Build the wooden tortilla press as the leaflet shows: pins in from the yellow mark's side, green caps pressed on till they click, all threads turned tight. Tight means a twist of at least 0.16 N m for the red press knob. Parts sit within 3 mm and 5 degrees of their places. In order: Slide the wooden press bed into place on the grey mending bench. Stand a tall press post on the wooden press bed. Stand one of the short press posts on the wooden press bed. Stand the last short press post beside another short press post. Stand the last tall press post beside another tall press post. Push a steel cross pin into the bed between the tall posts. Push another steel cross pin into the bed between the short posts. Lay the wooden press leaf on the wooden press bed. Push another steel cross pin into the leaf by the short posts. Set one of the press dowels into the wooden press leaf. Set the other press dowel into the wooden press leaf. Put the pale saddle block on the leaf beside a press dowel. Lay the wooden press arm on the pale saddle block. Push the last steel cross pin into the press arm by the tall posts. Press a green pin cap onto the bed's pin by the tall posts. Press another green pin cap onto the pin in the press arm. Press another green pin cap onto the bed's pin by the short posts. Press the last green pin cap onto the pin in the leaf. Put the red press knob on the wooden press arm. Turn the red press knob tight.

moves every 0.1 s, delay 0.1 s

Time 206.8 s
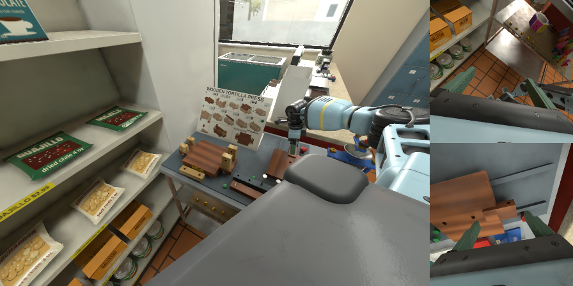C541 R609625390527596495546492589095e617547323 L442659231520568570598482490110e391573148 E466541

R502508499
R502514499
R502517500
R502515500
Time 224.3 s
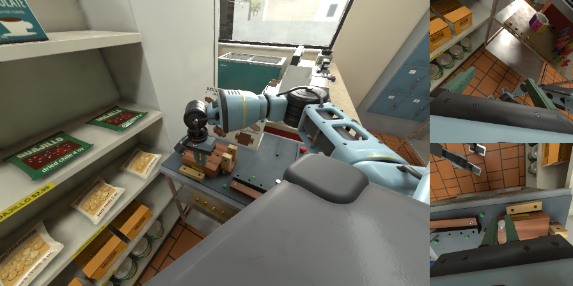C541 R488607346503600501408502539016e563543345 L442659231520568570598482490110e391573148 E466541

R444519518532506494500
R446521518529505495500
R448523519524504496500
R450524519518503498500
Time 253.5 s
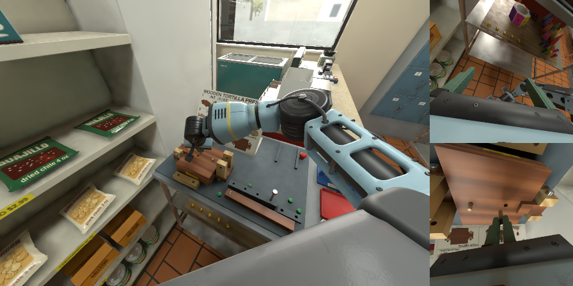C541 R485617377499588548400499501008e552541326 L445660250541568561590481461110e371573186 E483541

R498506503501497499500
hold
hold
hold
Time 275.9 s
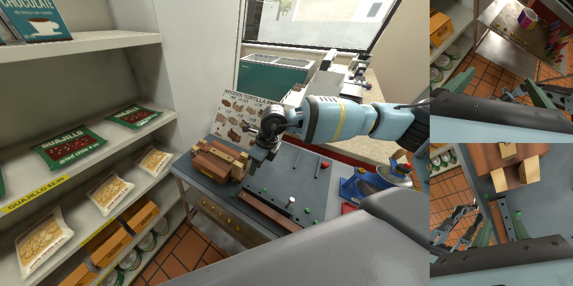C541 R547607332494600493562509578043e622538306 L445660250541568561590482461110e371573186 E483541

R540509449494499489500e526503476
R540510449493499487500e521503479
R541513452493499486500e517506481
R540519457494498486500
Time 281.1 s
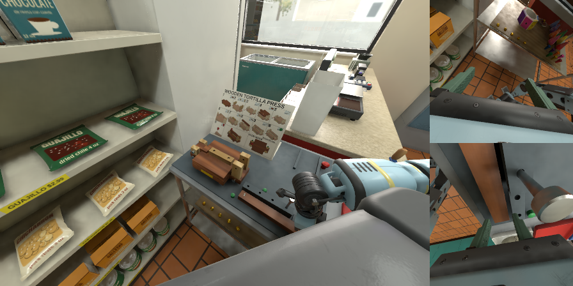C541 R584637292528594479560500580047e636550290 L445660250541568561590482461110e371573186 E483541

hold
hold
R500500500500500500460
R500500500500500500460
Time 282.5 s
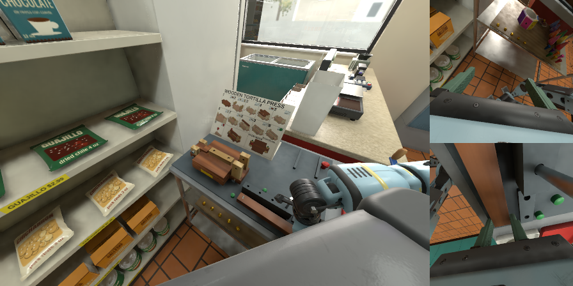C541 R582639288528594479560500580036e634551292 L445660250541568561590482461110e371573186 E483541

R498500497
hold
hold
hold
R500500501500500500514
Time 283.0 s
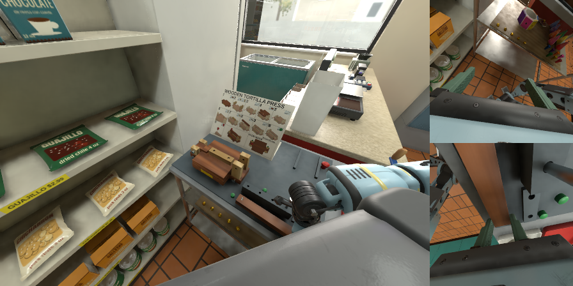C541 R581639288528594479560500580036e634551292 L445660250541568561590482461110e371573186 E483541

hold
hold
hold
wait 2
R499494500
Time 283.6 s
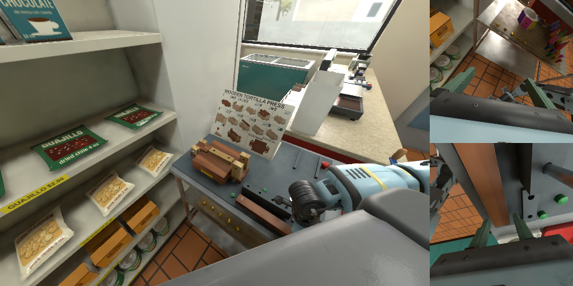C541 R581639288528594479560500580050e634551292 L445660250541568561590482461110e371573186 E483541

R498488501
R492482505
R484479510
R472480518501500501500e481492525
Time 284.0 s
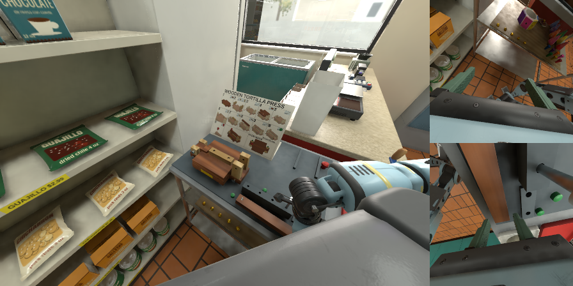C541 R579633290528594479560500580050e633549294 L445660250541568561590482461110e371573187 E483541

R462484525502500502500
R459490530502500503500
R461498531502500504503
R472508525503500504500
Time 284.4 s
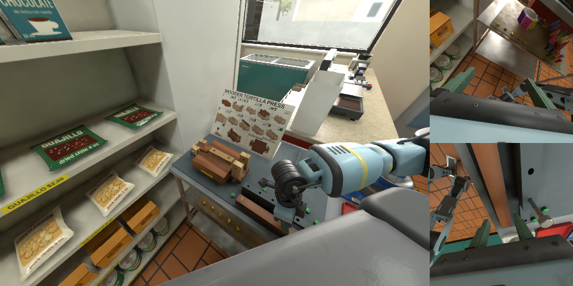C541 R563627301524595482560500580050e620548308 L445660250541568561590481461110e371573186 E483541

R482516516502500503500
R492516508
R499512502
R501506500
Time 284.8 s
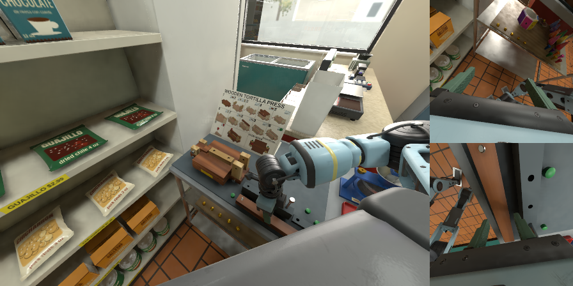C541 R556633307521596484560500580053e615550311 L445660250541568561590482461110e371573186 E483541

hold
hold
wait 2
R501504499
R501509499
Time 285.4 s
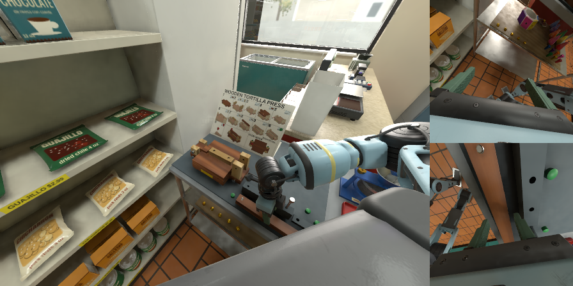C541 R556634307521596484560500580053e616551311 L445660250541568561590482461110e371573186 E483541

R501514499501500501500
R502516499e498505500
R502515499e497503501
R501511499
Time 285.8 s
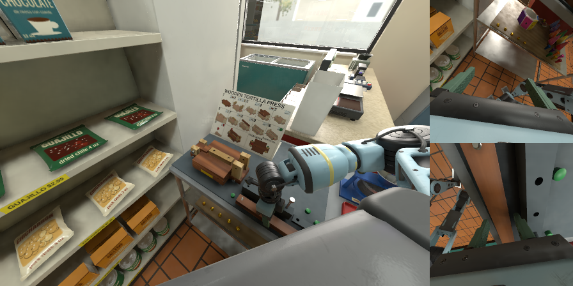C541 R557640306521597484560500580053e615553311 L445660250541568561590482461110e371573186 E483541

R500506499
hold
hold
R500500500500500500460
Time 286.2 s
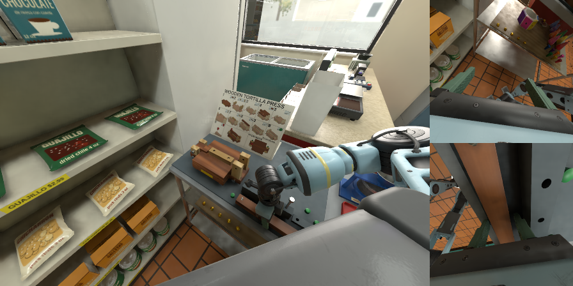C541 R557642306520597485560500580053e614554311 L445660250541568561590481461110e371573187 E483541

R500500500500500500460
R500500500500500500460
R500500500499500500490
R500500500499500500490
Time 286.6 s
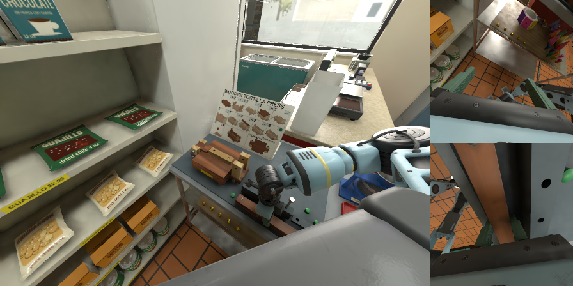C541 R557642306520597485560500580035e614554311 L445660250541568561590481461110e371573187 E483541

R500500500500500500490
hold
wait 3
R500495500
R500488501
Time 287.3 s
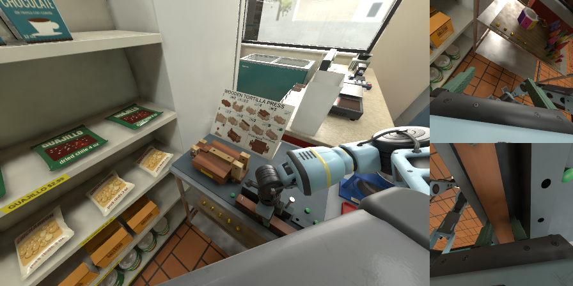C541 R557642306520597484560500580035e615554311 L445660250541568561590482461110e371573187 E483541

R495478504
R489470509
R480465517
R473463524
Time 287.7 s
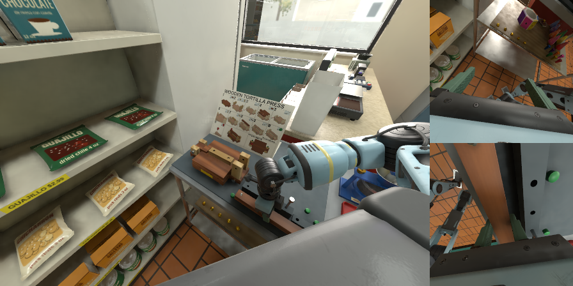C541 R553632309520597484560500580035e613549313 L445660250541568561590482461110e371573187 E483541

R469464531500499500500
R468467535e470482517
R470469539
R471470543
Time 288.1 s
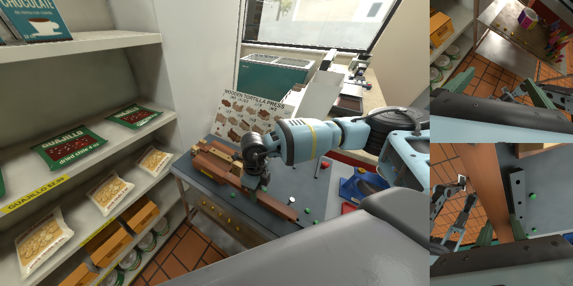C541 R540617323521597484559500581035e601542320 L445660250541568561590481461110e371573186 E483541

R474476545
R475482548
R474488550
R473493551501499500500
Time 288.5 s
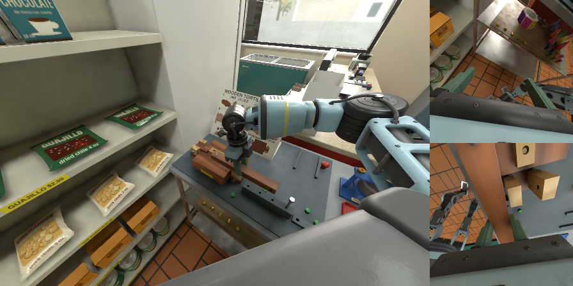C541 R528607344520597484559501580035e585539325 L445660250541568561590482461110e371573186 E483541

R474497548
R475498544
R478500539
R481504533
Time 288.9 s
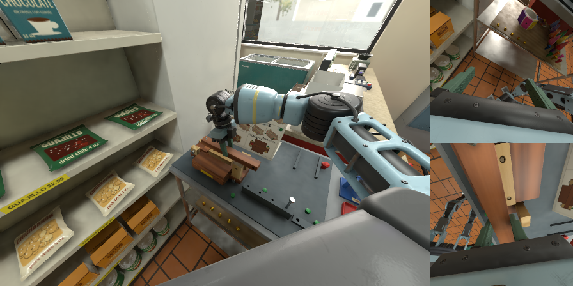C541 R517605364521597484559501581035e564541327 L445660250541568561590482461110e371573186 E483541

R484507528
R489507520
R494507512
R498506506
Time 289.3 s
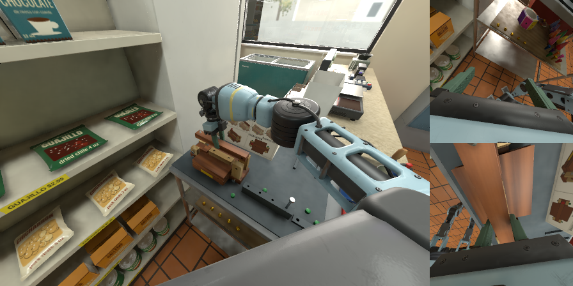C541 R510607375520597485559500581035e549545325 L445660250541568561590482461110e371573186 E483541

hold
hold
hold
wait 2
R500501499
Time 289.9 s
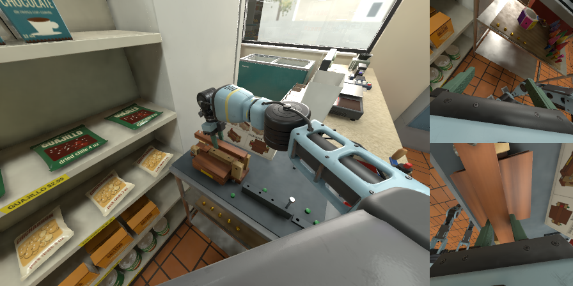C541 R510608376521597486559499581035e547546324 L445660250541568561590482461110e371573186 E483541

R500503499500499500500
R500505500
R500507500
R500510500
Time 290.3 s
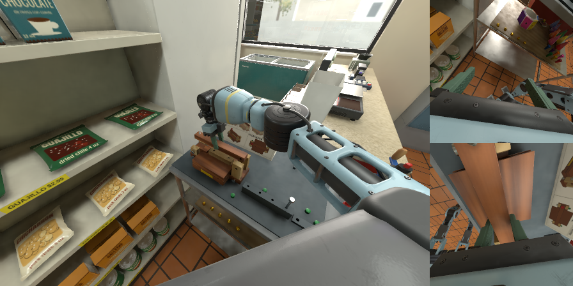C541 R510611376521597486558500582035e547547324 L445660250541568561590482461110e371573186 E483541

R500512500
R500513500
R500513499
R500512500
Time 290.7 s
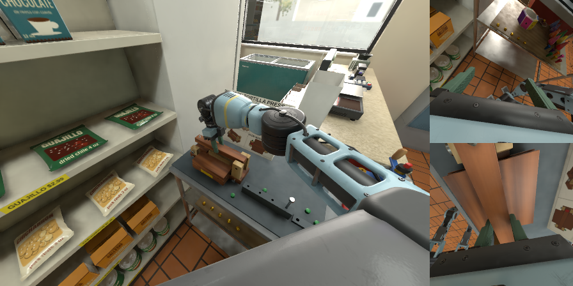C541 R510617375521597486558499582035e546550324 L445660250541568561590482461110e371573186 E483541

R500508500
R499505500
hold
hold
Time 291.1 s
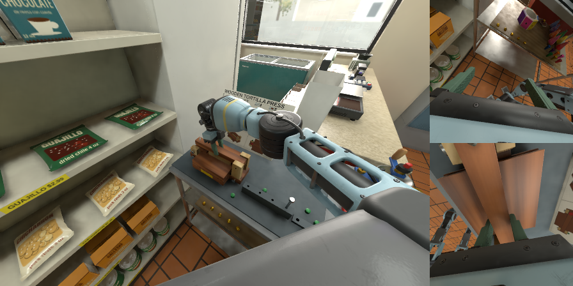C541 R510619376521597486558499582035e545552323 L445660250541568561590482461110e371573186 E483541

hold
R500501500500500500512
hold
hold
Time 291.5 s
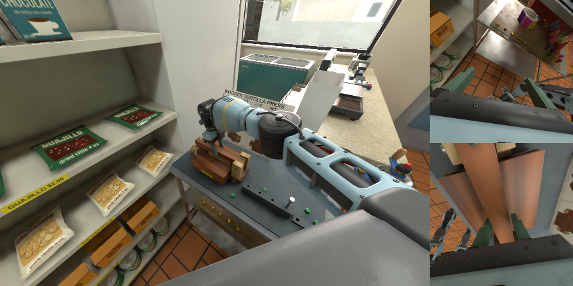C541 R510619376521597486558499582047e545552323 L445660250541568561590482461110e371573186 E483541

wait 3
R501497500
R501492500
R500486500
R500481499500499500500
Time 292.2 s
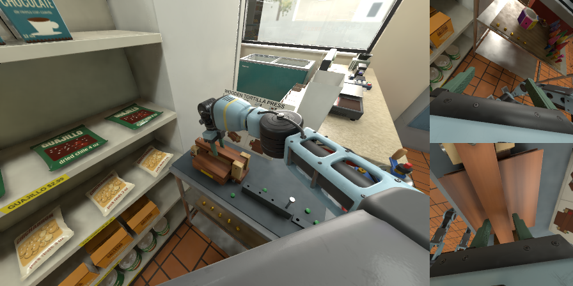C541 R510617376521597486558499582047e546550324 L445660250541568561590482461110e371573186 E483541

R505479494497495502500
R513481488494490505500
R524487479490483509500
R532494471486477512487e559494503
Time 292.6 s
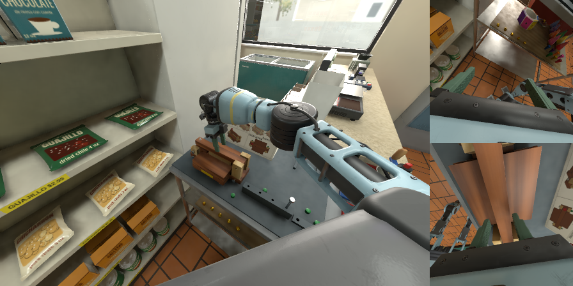C541 R514609372518597482548507587047e561545327 L445660250541568561590481461110e371573186 E483541

R536496467485474515500
R537496465485473517500
R538497464486472518500
R538497465486473520500
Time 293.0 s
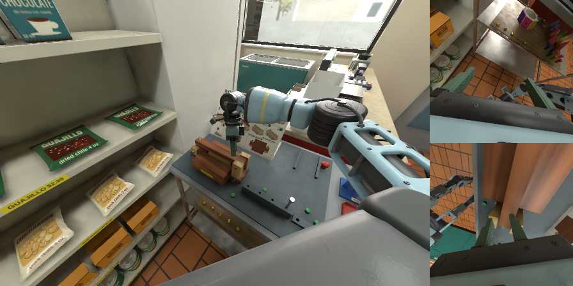C541 R530607357506594466507533594034e587545324 L445660250541568561590481461110e371573186 E483541

R538497465487474522500
R538497465489474523500
R538496466490475523500
R537496466491476524500
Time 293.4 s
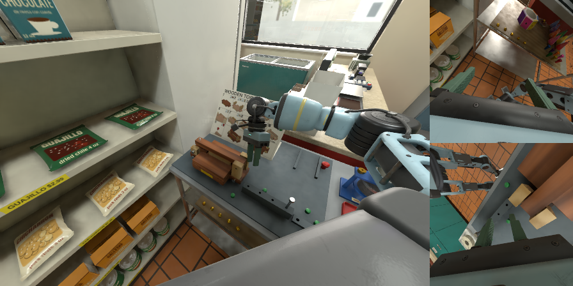C541 R546606342493587450458542580034e609549315 L445660250541568561590482461110e371573186 E483541

R537496466492476526500e540504472
R537496466493477527500e537502471
R537497466494479528500e534502469
R536498467495481527500
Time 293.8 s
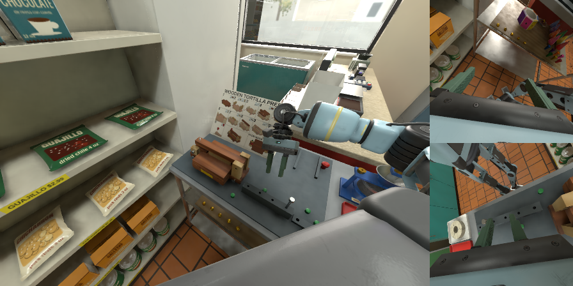C541 R563604327481575437420525554034e626551302 L445660250541568561590481461110e371573186 E483541

R528503473496485522500
R518511480497490516500
R509513488499494509500
R502512495
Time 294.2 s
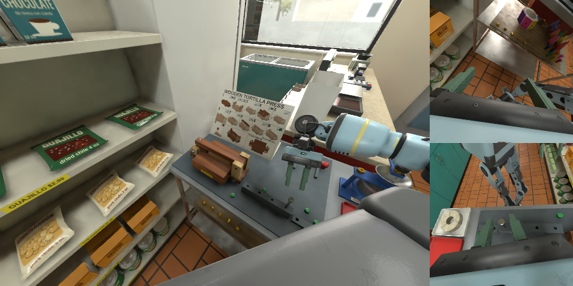C541 R573607316472564429407501536034e632552294 L445660250541568561590481461110e371574187 E483541

R500507498
hold
R500500500
hold
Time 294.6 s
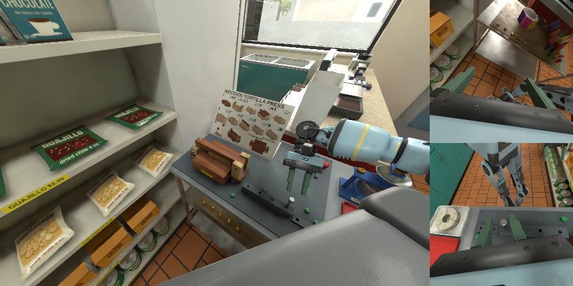C541 R574609315473564428406500535034e632553294 L445660250541568561590482461110e371573187 E483541

hold
R499504498
R498509496
R498514494
R497516493
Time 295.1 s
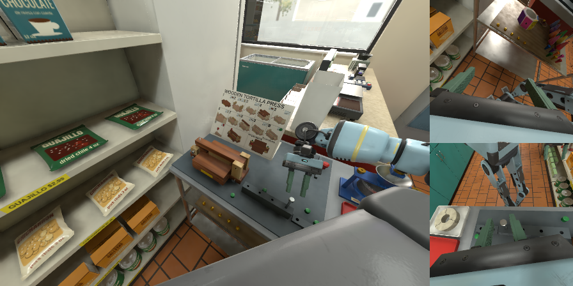C541 R573612314473564428406500535034e632554294 L445660250541568561590482461110e371573187 E483541

R498514494
R498511496
R499506498
hold
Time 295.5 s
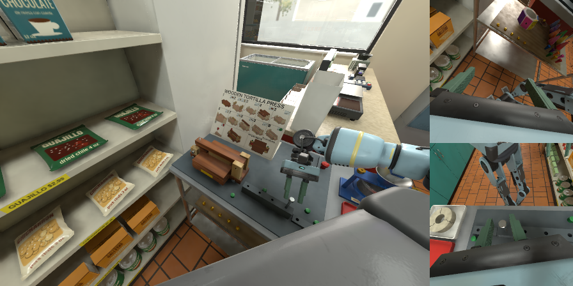C541 R572617312473564428406500535034e632555294 L445660250541568561590482461110e371573187 E483541

hold
R500499500500500500466
hold
R500500500
